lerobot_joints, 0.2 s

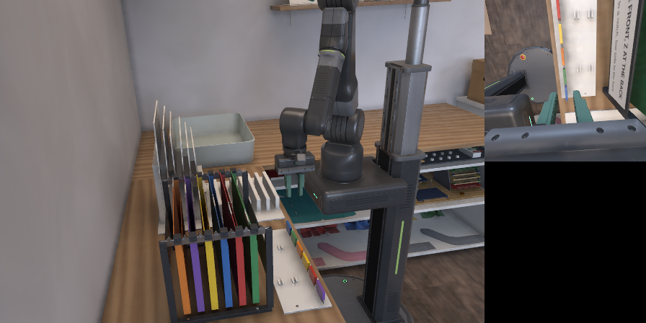R joints -51 23 125 0 32 141, 279 166 200, 0 0 -100, 100 -1 0, 26. Torso joints 526. Base. Camera 592 1194 766, -14 -91 -40, -98 17 -5
{"j1.pos": -50.5, "j2.pos": 22.8, "j3.pos": 125.4, "j4.pos": 0.4, "j5.pos": 31.9, "j6.pos": 140.6, "grip.pos": 23, "t1.pos": 525.6, "forward.pos": 0.0, "left.pos": 0.0, "turn_left.pos": 0.0}

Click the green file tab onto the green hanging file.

{"j1.pos": -49.9, "j2.pos": 25.9, "j3.pos": 127.7, "j4.pos": 0.5, "j5.pos": 26.3, "j6.pos": 139.8, "grip.pos": 23, "t1.pos": 525.8, "forward.pos": -0.1, "left.pos": 0.0, "turn_left.pos": 0.0}
